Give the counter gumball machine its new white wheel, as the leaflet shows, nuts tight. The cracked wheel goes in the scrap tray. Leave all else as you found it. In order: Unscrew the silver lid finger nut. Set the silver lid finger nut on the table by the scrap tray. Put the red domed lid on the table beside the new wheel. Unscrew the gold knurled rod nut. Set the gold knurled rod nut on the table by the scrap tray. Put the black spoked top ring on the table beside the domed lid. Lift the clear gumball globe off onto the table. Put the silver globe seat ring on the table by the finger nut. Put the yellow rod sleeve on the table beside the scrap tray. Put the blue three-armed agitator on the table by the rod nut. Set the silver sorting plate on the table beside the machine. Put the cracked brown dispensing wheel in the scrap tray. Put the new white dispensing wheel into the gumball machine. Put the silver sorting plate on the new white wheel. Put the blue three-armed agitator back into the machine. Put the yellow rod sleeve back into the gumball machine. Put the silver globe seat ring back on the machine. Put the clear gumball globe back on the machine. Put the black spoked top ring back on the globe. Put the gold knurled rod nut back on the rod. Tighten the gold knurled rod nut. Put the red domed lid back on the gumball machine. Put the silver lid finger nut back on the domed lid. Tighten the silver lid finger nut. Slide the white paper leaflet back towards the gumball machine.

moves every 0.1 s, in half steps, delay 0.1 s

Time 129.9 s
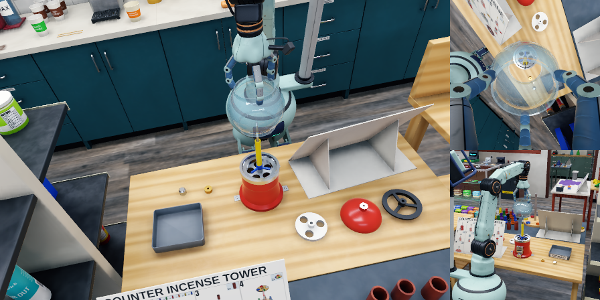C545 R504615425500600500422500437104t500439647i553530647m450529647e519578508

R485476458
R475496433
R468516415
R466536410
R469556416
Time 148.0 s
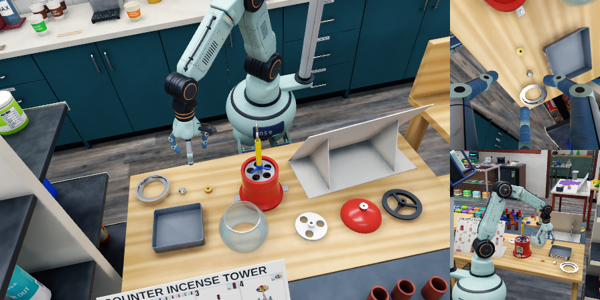C545 R451680436490599493423488438074t500446647i534520647m464520647e508581501

R577424485503500494500t500511500i497498500m504498500
R579424484503500494500t500512500i497498500
R577426482505500494500t500502499i497498499m504497499
R579426481t500510497i485491495m515491495
R580426482503500494500t500503499i496498499m504498499
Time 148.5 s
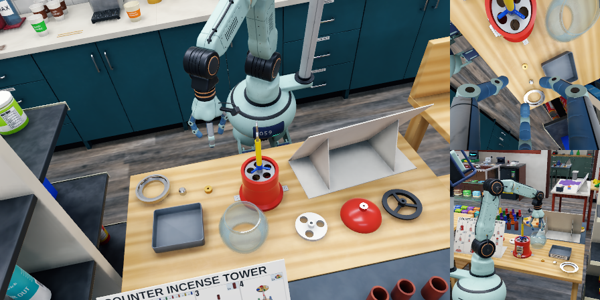C545 R470662432494600496422492437058t500460646i531518646m470518647e515578508

R582428483503500494500t500514498i487493496m512493496
R580432482503500494500t500500502i508505503m492505503
R581436481503500494500
R580442482503500494500
R572460485503500494500
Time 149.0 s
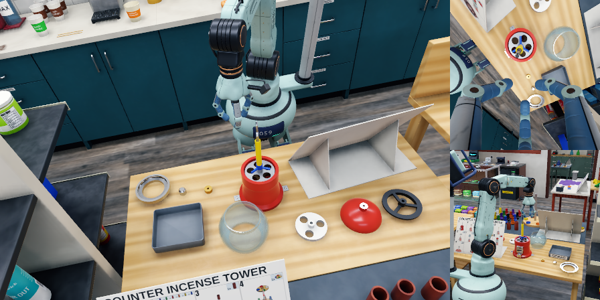C545 R494641427498600498422497437050t500466647i528517646m472516647e519576512

R558486488m498501500
R532520492
R514550497501500499500
R504574498
R500590500
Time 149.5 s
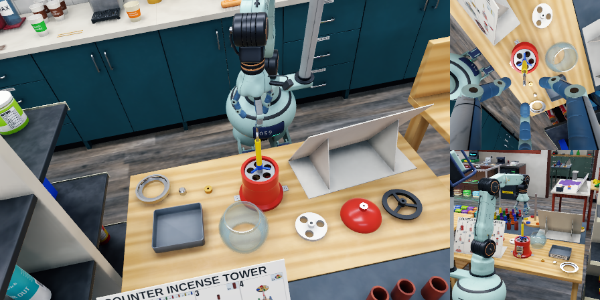C545 R504643425499600500422499437055t500465647i531518647m470518647e520577511

R499590501
R500578500
R500558500
R500540500
R501520501
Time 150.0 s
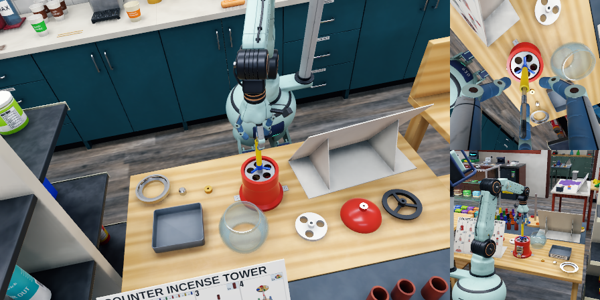C545 R504665425500600500422500437055t500465647i531518647m469518647e519578507

hold
hold
hold
hold
Rt500505500i495497500m505497500
hold
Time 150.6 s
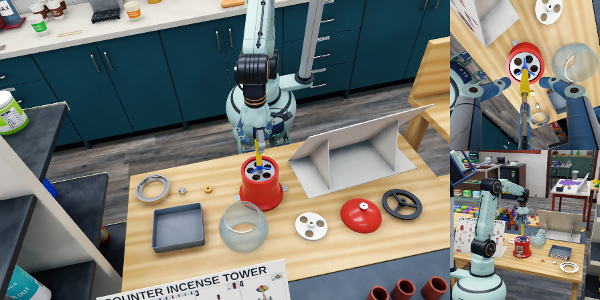C545 R504667425500600500422500437053t500466647i530517647m470517647e519578507

Rt500505500i495497500m505497500
Rt500505500i495497500m505497500
Rt500505500i495497500m505497500
Rt500505500i495497500m505497500
Rt500505500i495497500m505497500
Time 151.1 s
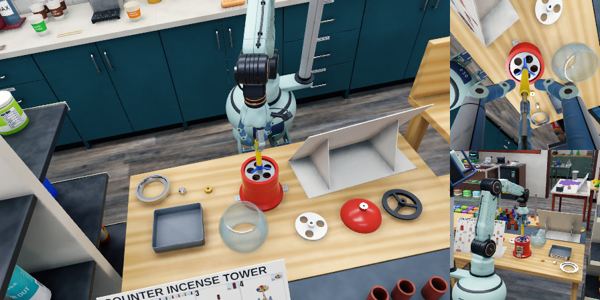C545 R504667425500600500422500437036t500474647i522513647m478513647e519578507

Rt500505500i495497500m505497500
Rt500505500i495497500m505497500
Rt500505500i495497500m505497500
Rt500505500i495497500m505497500
Rt500505500i495497500m505497500
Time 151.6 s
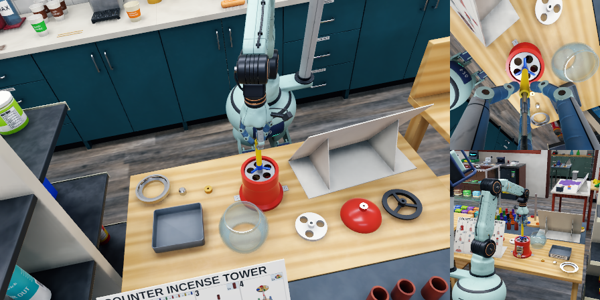C545 R504667425500600500422500437020t500482647i515509647m485509647e519578507

Rt500505500i495497500m505497500
Rt500501500i498499499m502499499
Rt500508496i489494494m511494494
Rt500515492i481489487m519489487
Rt500520488i476486482m524486482
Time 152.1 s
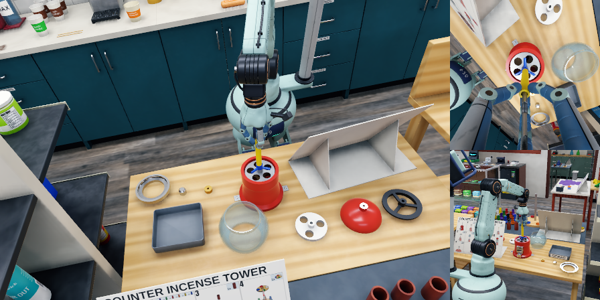C545 R504667425500600500422500437012t500485647i511507647m489507647e519578507

Rt500519489i477486483m523486483
Ri478486484
Rt500518490m522485484
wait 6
R500488500
R500468500
R500440500m521485484
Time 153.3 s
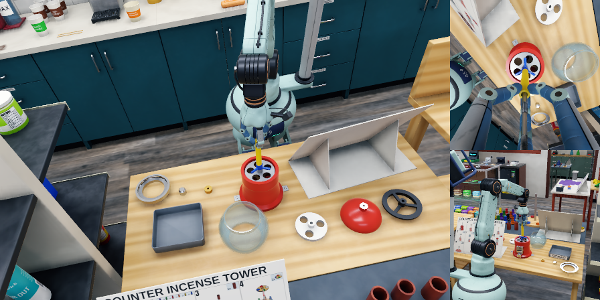C545 R504666425500600500422500437011t500486646i511507646m489507646e519578507

R499414499
R499400499
R500394500
R500394500
R499398499
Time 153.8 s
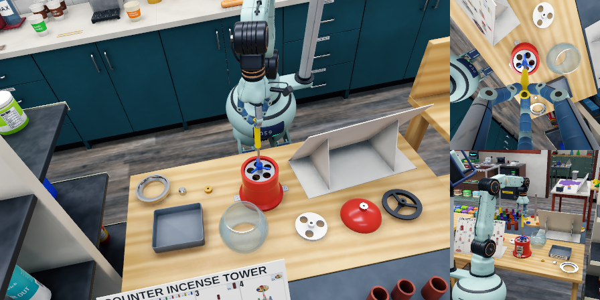C545 R504643425500600499422499437011t500486646i511507646m489507646e520577511

R499406499t500518489i479485484m521484484
R501416499
R499432499
R491454497
R476482494
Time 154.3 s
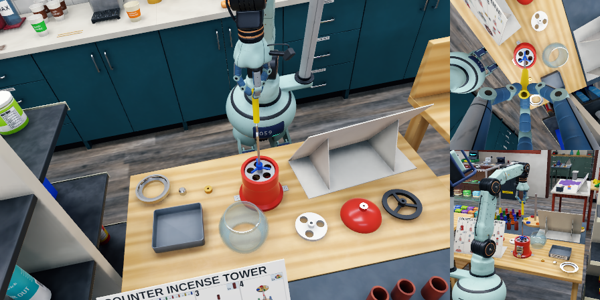C545 R504618425500600499422499437011t500485646i511506646m489506646e519578508

R452514487
R434542485
R429566485
R433580486500500500500i480486486m521485485
R439588486
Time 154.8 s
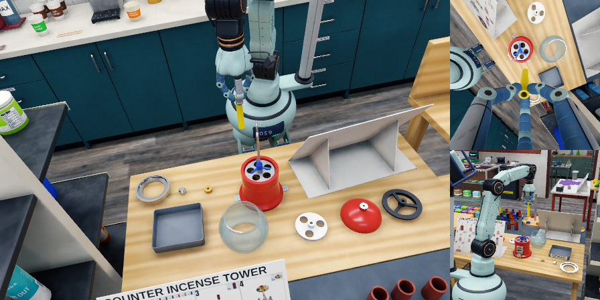C545 R490627422500600500422500437011t500485646i511506646m489506646e515579503

R444592489
R450594489
R456596491
R459598491
R463598493
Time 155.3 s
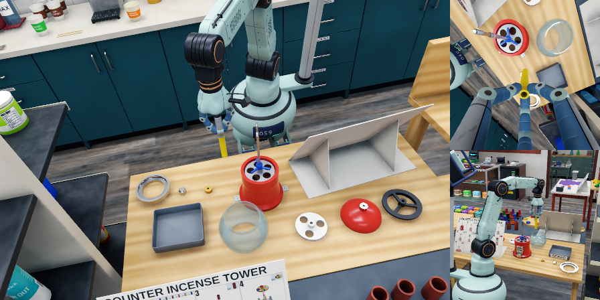C545 R475652419500600500422500437011t500485646i511506646m489506646e510582497

R466600493
R470604494
R474602495
R479602496
R481602496t500519489i480485485m520484485
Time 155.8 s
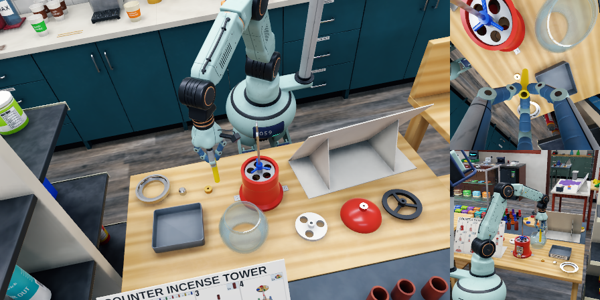C545 R467680417500600500422500437011t500485646i511506646m489506646e505588488

R487590499
R493566499
R499538501
R500516500
hold
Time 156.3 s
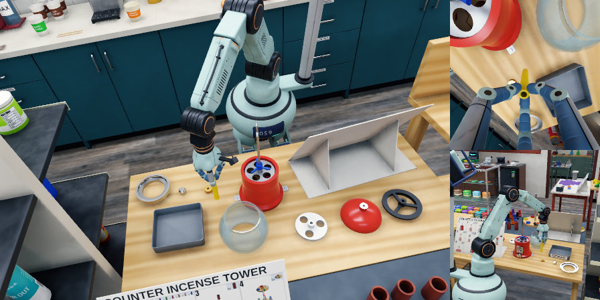C545 R464698417500600500422500437011t500485646i511506646m489506646e501592482

R500500500
hold
hold
R500518500501500499500
R499538499504500498500
R498540496504500498500
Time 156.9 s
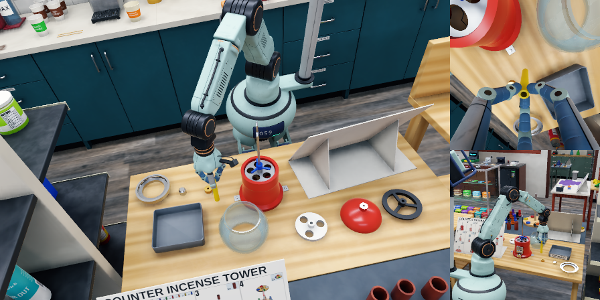C545 R464703417501600501422501437011t500485646i511506646m489506646e500595480

R500530497
R500522500501500499500
R500516500
hold
R500506500t500520489i481486486m519484485
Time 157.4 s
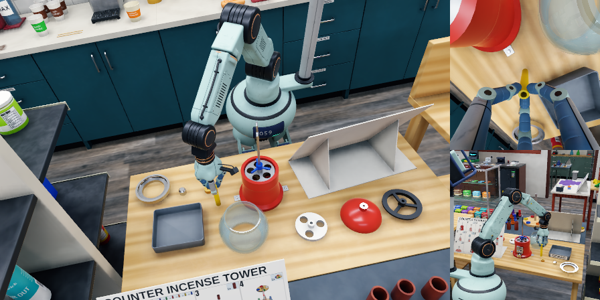C545 R464707416501600503422503437011t500485646i511506646m489506646e499597477

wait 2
Rt500516492i485489491m515488490
Rt500505497i495496497m505496497
Rt500499500i501500500m499500500
Rt500497500i503502500m497502500
Rt500496500i504503500m496502500
Rt500487500i513508500m487508500
Rt500490500i511507500m489507500
Rt500495500
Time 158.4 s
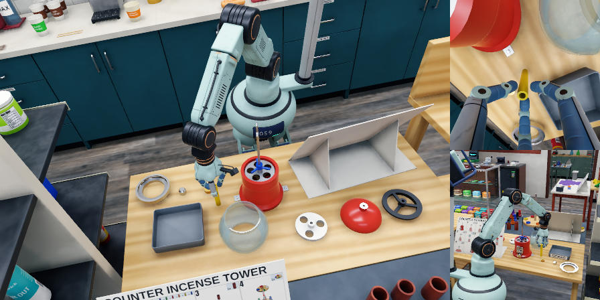C545 R464708416501600503422503437036t500472646i522512646m478512646e499597477

Ri503502500
Ri501501501m499501501
R500498500
hold
R500496500
R500480500
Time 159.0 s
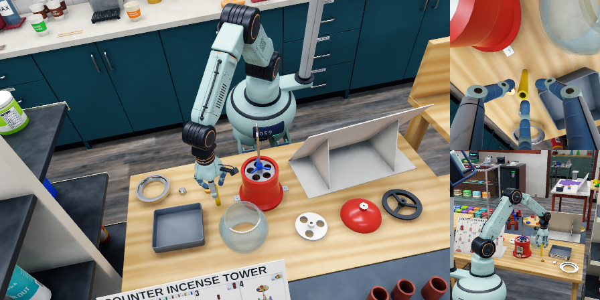C545 R464708416501600503422503437041t500472646i525514647m475514647e499597477

R500466500
R500462500
R500468500
R500482500
R500494500
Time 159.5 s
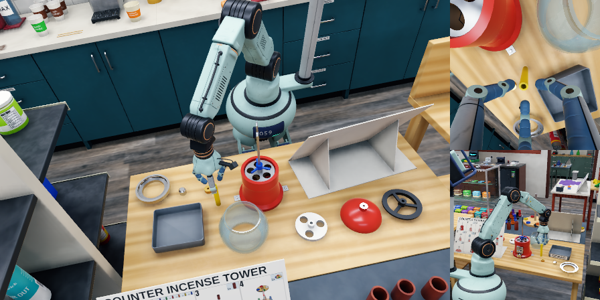C545 R464700416501600502422503437041t500472646i525514647m475514647e500594480

hold
hold
hold
Rt500485501i497498500m503498500
Rt500482502
Rt500482502
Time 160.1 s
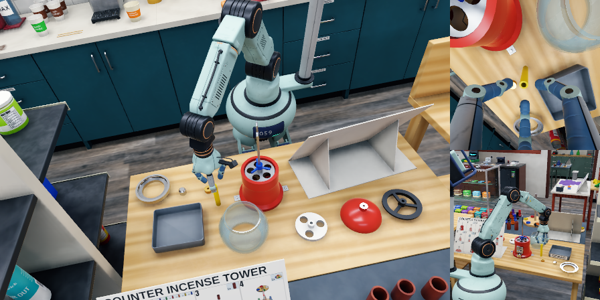C545 R464700416501600503422503437044t500464647i523513647m477514647e500594480

Rt500482500
Rt500482499
Rt500482498
Rt500482497
Rt500482496
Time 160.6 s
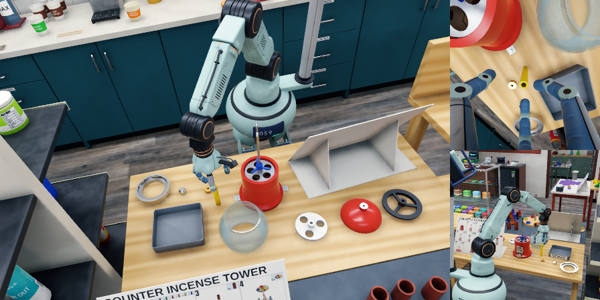C545 R464700416501600503422503437063t500432647i522512647m478513647e500594480

Rt500482494
Rt500483493
Rt500486494
Rt500491496
R500496503
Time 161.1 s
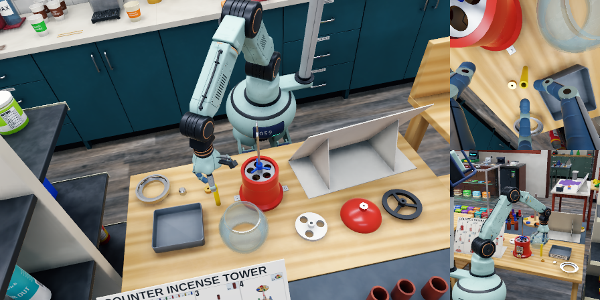C545 R464700416501600503422503437080t500407638i522512647m478513647e500594480

R500482517t500497499
R502468535t500497499
R509462563t500497499
R515462586t500497499
R525466595499500501500t500497499
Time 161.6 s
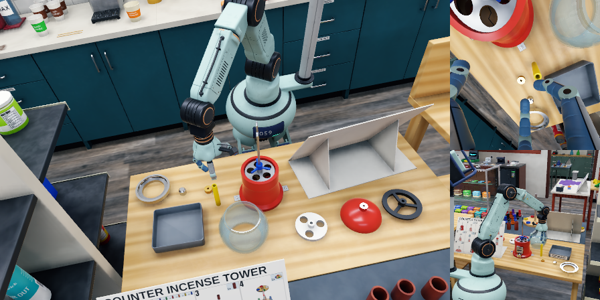C545 R466692429501600502422502437083t500402636i522512647m478513647e505586491

R535472597497500506500t500497498
R549476593493500510500t500496498
R565480583489500514500
R580482561488500516500t500497499
R592484540488500516500t500497498
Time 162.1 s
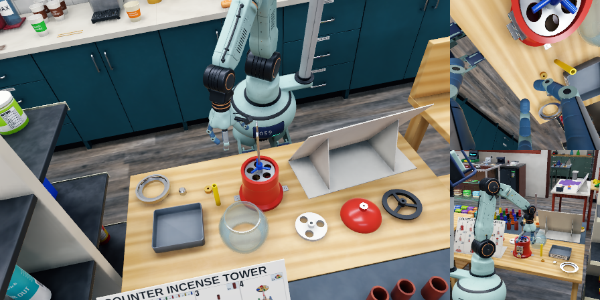C545 R481686451490599493423488438087t500397633i522512647m478513647e521575518

R599488508488500516500t500496497
R600490482486500517500t500496497
R596492459485500516500
R590496445486500515500t500498499
R579500437486500515500t500498499
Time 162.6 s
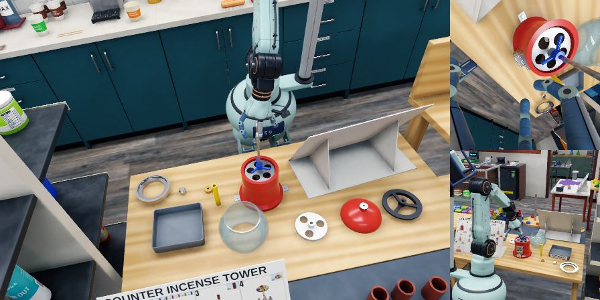C545 R506683446475595481426468441090t500391630i522512647m478512647e521573528

R566502436488500513500t500497498
R540504449490500507500t500496497
R509508464493498504500t500496496
R478516465t500495495
R458526463500500500500t500495495
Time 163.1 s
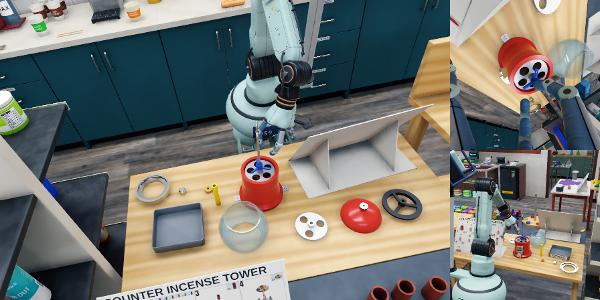C545 R514684434468591474429458443093t500386626i522512647m478512647e521575519

R458532466t500497498
R470534474t500498498
R485534486t500499499
R497528497
R500516500
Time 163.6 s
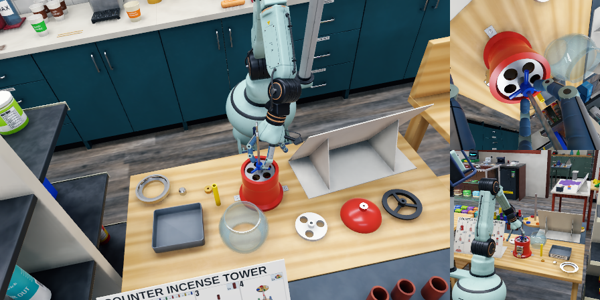C545 R506693427468591474429459443096t500382622i522512647m478512647e522578508

hold
hold
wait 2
Ri497498501m503498501
hold
Ri497498501m503498501
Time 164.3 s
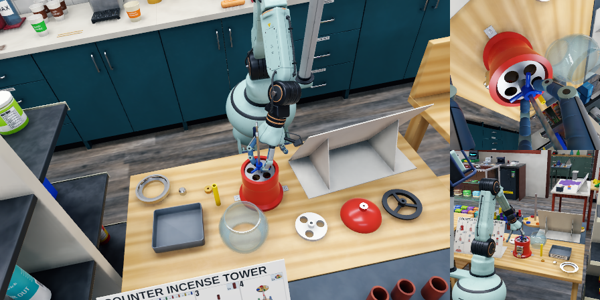C545 R506694427468591474429459443095t500382621i521512647m479512648e522578507

Rt500499499i497498500m504498500
Ri496498500m504498500
Ri496498499m505497499
Rt500501501i495498499m505497499
Ri495498499m506497498
Rt500500501
Rt500499499
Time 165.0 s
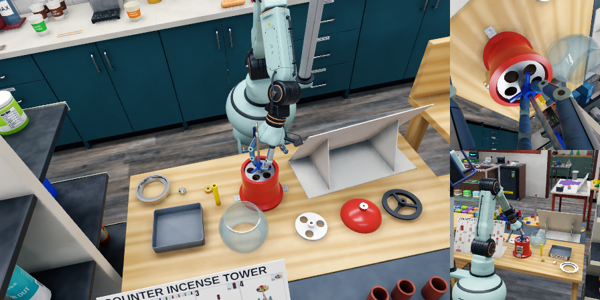C545 R506694427468591474429459443088t500382621i517509648m484508648e522578507

hold
Rt500500499
R501498501
R501482501
R500460500
R500432500
R500412500
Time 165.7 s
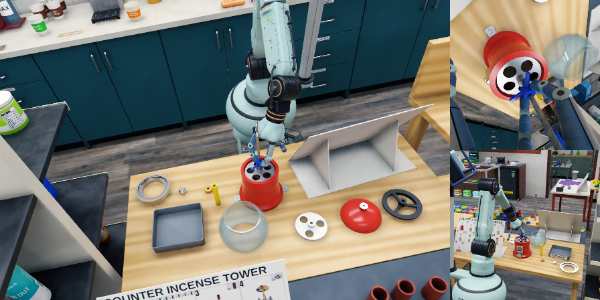C545 R506686427468591474429459443084t500388627i517509649m484508648e522576512

R500408500
R500416500501500499500
R499436499508500491500
R497452497518502481500
R496464496522502474500
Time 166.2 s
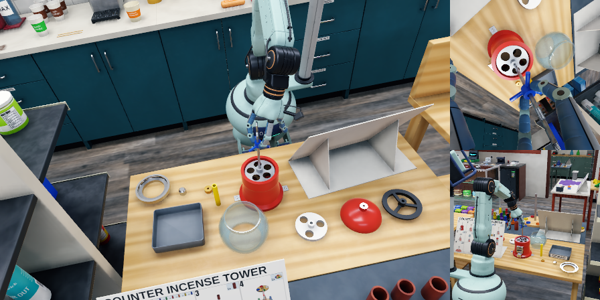C545 R506667427472593477427464442084t500387627i517509649m484508648e521574521

R496464496523500472500
R497464497523500472500
R498464496522500471500
R497462497519500477500
R499454499514500483500
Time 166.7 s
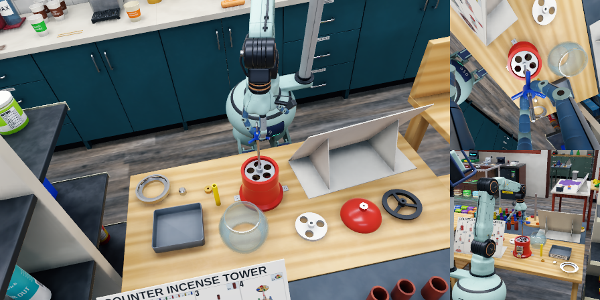C545 R506656427499600499422499437085t500386626i517509649m484508648e520577512

R500440500
R500430500
R500430500
R497438500
R480458506
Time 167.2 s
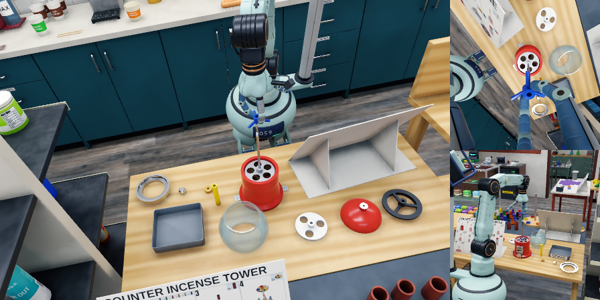C545 R506639427503600501422503437086t500384623i517509649m484508648e520577511

R461480515
R437502526500500503500
R420524535499500504500
R415544538497500503500
R418558535497500503500
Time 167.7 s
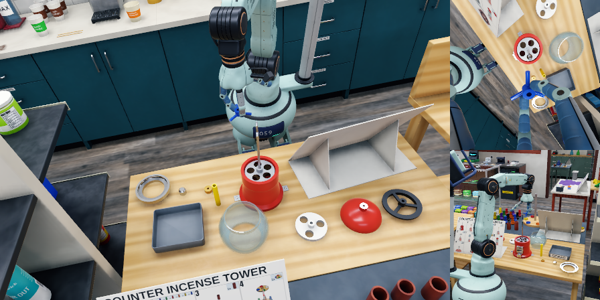C545 R489641434502600500422501437086t500383623i517508649m484507648e520576515

R423568532497500506500
R429574532497500506500
R433580530497500506500
R436586527
R440590526499500504500
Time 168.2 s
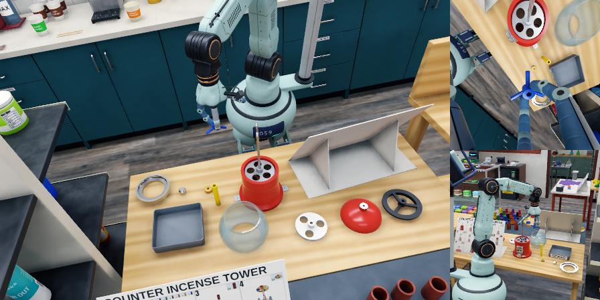C545 R471659442499600498422498438086t500383623i517508649m484507648e518576514

R444590524497500506500
R448592523497500506500
R451594523496500504500
R453596521496500504500
R457596520497500506500
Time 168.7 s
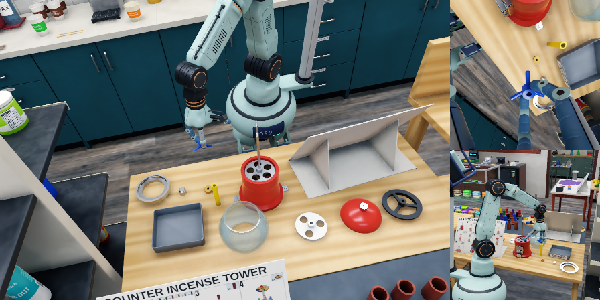C545 R455687449495600495422493438086t500383623i517508649m484507648e509579505

R459598517497500506500
R462602517496500504500
R465600517
R469598515497500503500
R479580511497500506500
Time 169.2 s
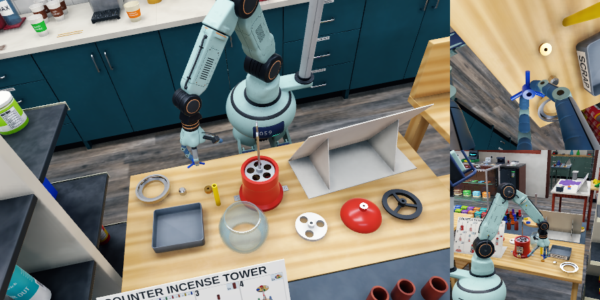C545 R445713453493599493422490438086t500383623i517508649m484507648e496587493

R487556505
R494530503
R499510501
hold
hold
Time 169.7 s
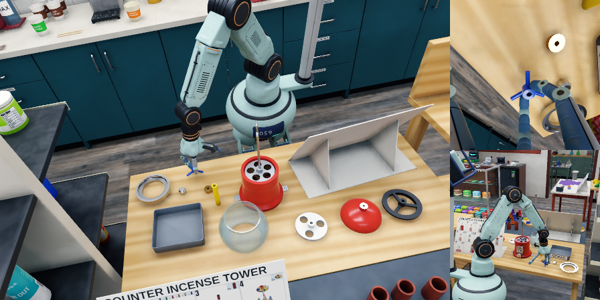C545 R443721454490599492422488438086t500383623i517508649m484507648e492590490

hold
R499518499498500496500
R497534497498500493500
R497536497
R499528499497498497500
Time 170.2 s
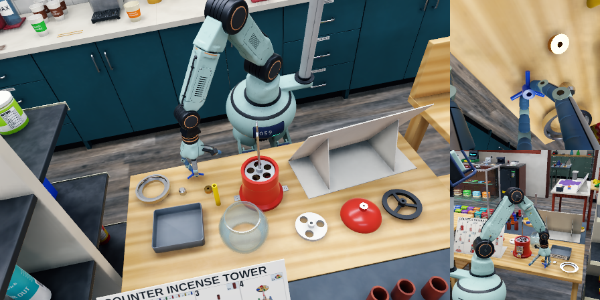C545 R443726453493599492422490438086t500383623i517508649m484507648e489592488

R500520500
R500514500500500500500
R501508501
hold
R500504500
hold
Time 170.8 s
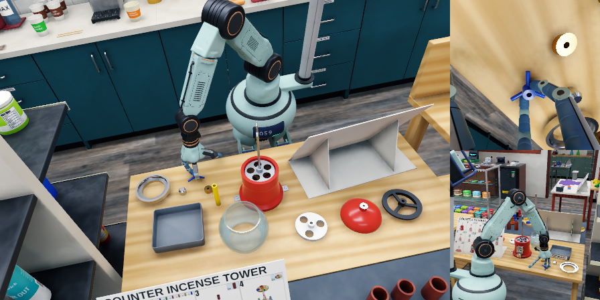C545 R443729453494599491422490438086t500383622i517508648m485507648e487595486

Rt500505505i504502500m497502500
Rt500498499i503502500
Rt500498498
Rt500496495i502502500m497502500
Rt500497497i501501500m496503500
Rm496503500
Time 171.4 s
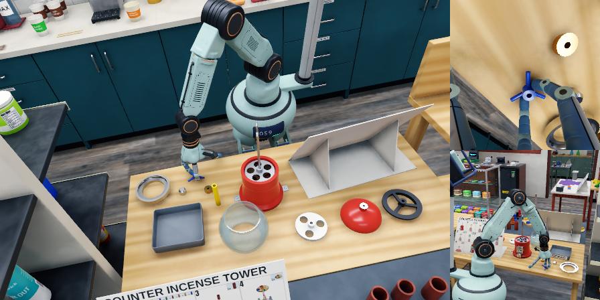C545 R443730453494599491422490438091t500382621i520510648m482509647e486595485

Rm498501500
Rt500501501m500500501
hold
Rm501499500
Rt500499499m502498500
hold
Rm502497500
R500496500t500500501
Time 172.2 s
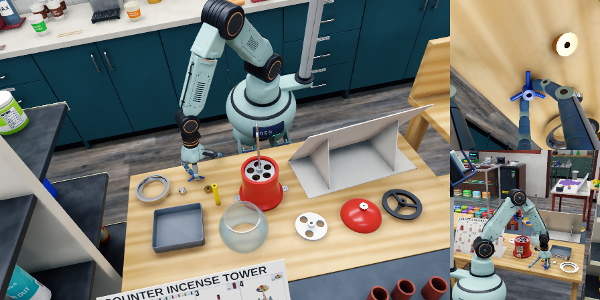C545 R443730453494599491422490438093t500381620i521511648m481509648e486595485

R500474500m500499500
R503448500m498502500
R514432500499500501500i500501499m498503499
R530428498496500504500t500499499i501502499m498503499
R555430494496500507500m499503499
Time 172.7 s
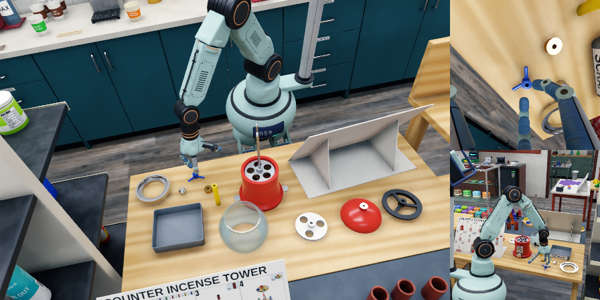C545 R446716453492599489422487438094t500382621i521511648m480510647e495587493

R576434492495500509500i501501499m499502500
R590440489495500509500t500501501
R596448489495500509500
R597454487495500509500
R600456487495500509500t500499499
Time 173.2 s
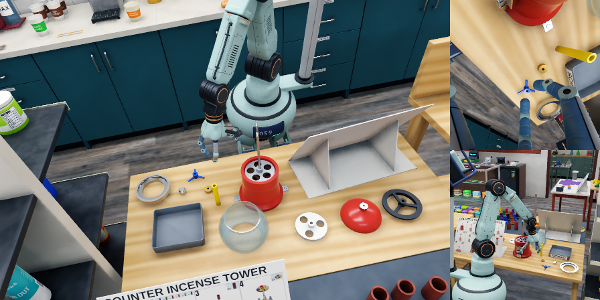C545 R467702450484598485424478439096t500382621i521512647m479512647e512579505

R601458486495500509500
R601462486495500509500
R601464483493500507500t500500501
R603466481493500507500
R603468479495500509500
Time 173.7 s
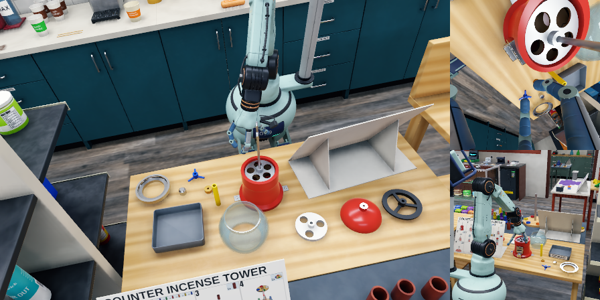C545 R494691446475595479426468441096t500382621i522512647m479512647e522574522

R602470473496500507500t500499499
R588478468495500506500
R567488464496500504500
R533500462497500503500t500500501
R497512462497500503500
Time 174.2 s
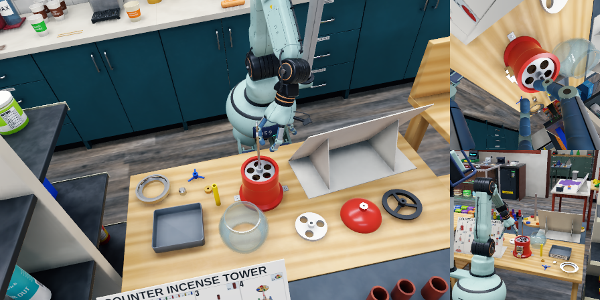C545 R516685438469592475429460443096t500381620i522512647m479512647e520574522

R468524459
R451532456t500498498
R457542464
R471546475
R487540490t500500501
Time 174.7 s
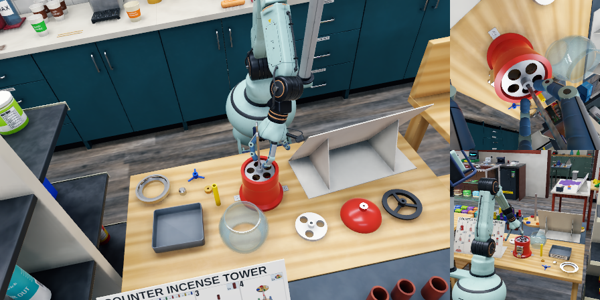C545 R508693428468591474429459443096t500381620i522512647m479512647e522577509

R497532497
R500518500
hold
hold
Rt500499499
